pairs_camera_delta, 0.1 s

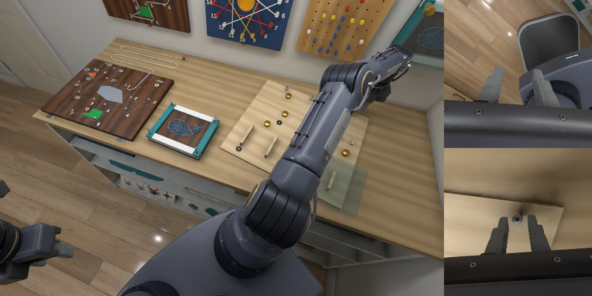R 527 -156 850, -1 52 85, 95 27 -16, 26. L -328 211 420, 0 53 85, 96 -24 15, 40. Base. Head -36 58. Camera 690, 0 -53 -85

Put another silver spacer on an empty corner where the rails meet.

R: position x=+0 y=+0 z=+1 rotation rx=+0.1 ry=+0.2 rz=-0.1 | base forward=+0 left=+0 turn_left=+0.0 | head pan=+0.1 tilt=-0.1
